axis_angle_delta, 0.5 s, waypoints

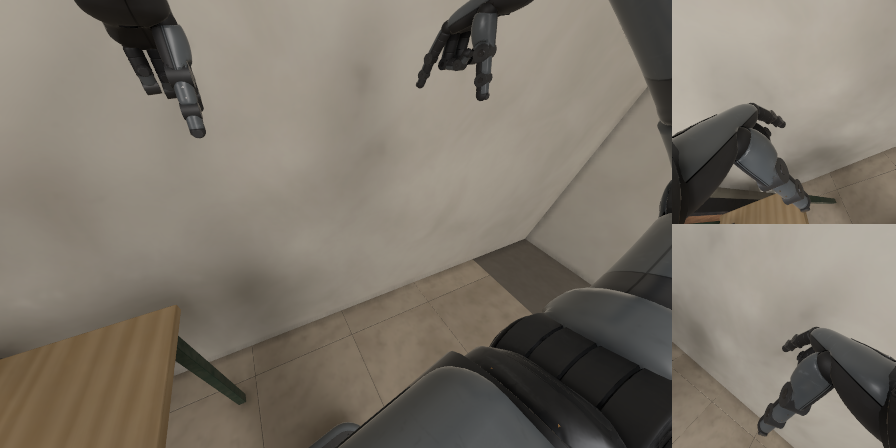R 411 -447 488, 0 0 -100, 100 0 0, 71, tips 17 -13 122, 29 105 124, 6 44 75, -13 40 66. L 504 -39 477, 0 0 -100, -100 0 0, 71, tips 17 13 122, 29 -105 124, 6 -44 75, -13 -40 67. Base. Head -30 42. Camera 122 -43 569, 64 -38 -67, -51 -86 0

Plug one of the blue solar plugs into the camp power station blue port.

right position: 0.1 0.1 0.0; gripper: 7.0; thumb: 0.0 0.0 0.0; index: 0.0 0.0 0.0; middle: 0.0 0.0 0.0; ring: 0.0 0.0 0.0
left position: 0.0 0.1 0.0; rotation: -0.57 -0.81 0.13 0.1; gripper: 7.0; thumb: 0.0 0.0 0.0; index: 0.0 0.0 0.0; middle: 0.0 0.0 0.0; ring: 0.0 0.1 0.0
base: 0.0 0.0 6.3
